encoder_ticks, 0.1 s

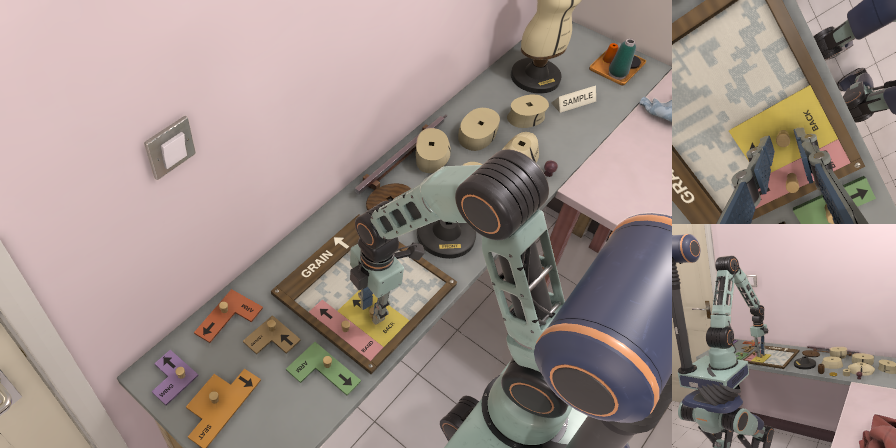R joints -8 19 -14 130 7 32 94, 391 -33 50, 1 -1 -100, -96 27 -1, 31. Torso joints 280. Base. Camera -40 602 1284, 40 -48 -78, -76 -65 0
1960,2259,1890,3522,2131,2415,3121,31,280,0,0,2048

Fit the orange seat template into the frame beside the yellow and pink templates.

1911,2234,1889,3494,2115,2469,3183,31,280,0,0,2048
